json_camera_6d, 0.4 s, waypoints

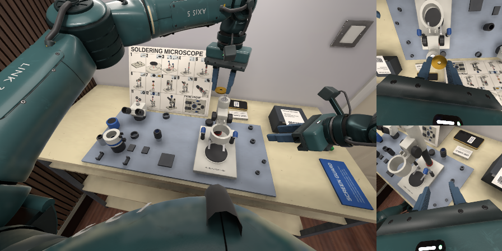R 269 23 432, -42 9 90, 81 -43 41, 47. L 106 -121 460, 0 70 72, -90 -31 30, 36. Base. Head 10 46. Camera 1343, 0 -70 -72
{"right": {"position": [0.269, 0.023, 0.432], "rotation": [-0.422, -0.900, -0.108, 0.805, -0.427, 0.412], "gripper": 0.047}, "left": {"position": [0.106, -0.121, 0.460], "rotation": [-0.432, 0.646, -0.630, -0.902, -0.312, 0.298], "gripper": 0.036}, "base": [0.000, 0.000, 0.000], "head": [0.173, 0.802]}

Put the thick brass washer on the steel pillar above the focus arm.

{"right": {"position": [0.268, 0.023, 0.432], "rotation": [-0.422, -0.900, -0.108, 0.805, -0.427, 0.412], "gripper": 0.047}, "left": {"position": [0.126, -0.112, 0.467], "rotation": [-0.508, 0.622, -0.596, -0.861, -0.364, 0.354], "gripper": 0.000}, "base": [0.000, 0.000, 0.000], "head": [0.171, 0.801]}
